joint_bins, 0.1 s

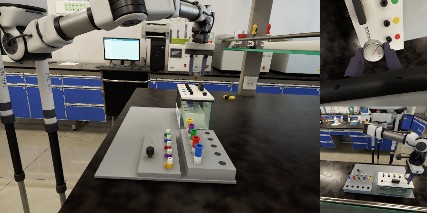R joints 2 108 -94 73 109 -92 -37, 736 347 198, -1 0 -100, -95 -30 1, 38. Torso joints 658. Base. Camera 845 -494 302, -29 91 -30, 95 31 4

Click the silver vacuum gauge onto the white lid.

125 127 127 125 127 128 127 0 128 128 128 128
